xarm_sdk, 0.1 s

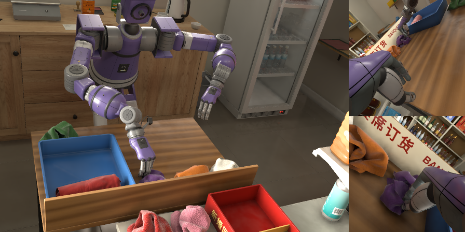R 742 -102 33, 17 2 -99, 97 16 17, 0, tips 12 41 125, 18 51 126, 4 46 125, -13 47 122. L 475 258 88, 13 -12 -98, -69 70 -18, 26, tips 15 -26 124, 21 -68 125, 4 -67 125, -13 -68 122. Base. Camera 1686 -533 927, -75 40 -52, 38 91 16
right.set_servo_cartesian([742.0, -101.6, 32.8, 170.1, 0.3, 99.5])
right.set_gripper_position(0)
right.move_thumb(12.4, 40.5, 125.0)
right.move_index(18.3, 51.4, 125.8)
right.move_middle(4.1, 46.0, 125.0)
right.move_ring(-12.6, 47.2, 121.9)
left.set_servo_cartesian([475.3, 258.4, 87.9, -169.8, 0.1, -135.2])
left.set_gripper_position(233)
left.move_thumb(14.9, -26.2, 124.3)
left.move_index(20.8, -67.7, 125.2)
left.move_middle(4.2, -67.4, 125.1)
left.move_ring(-12.6, -67.9, 121.8)
base.move(0.0, 0.0, 0.0)

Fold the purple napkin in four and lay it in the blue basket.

right.set_servo_cartesian([738.5, -100.7, 43.8, 170.1, 0.3, 99.5])
right.move_thumb(17.4, 63.5, 115.9)
right.move_index(19.4, 35.8, 119.4)
right.move_middle(4.6, 40.8, 122.2)
right.move_ring(-12.6, 47.7, 121.8)
left.set_gripper_position(232)
left.move_thumb(14.9, -26.3, 124.3)
left.move_middle(4.3, -67.2, 125.2)
left.move_ring(-12.8, -68.2, 121.7)
base.move(-0.1, 0.1, 0.0)
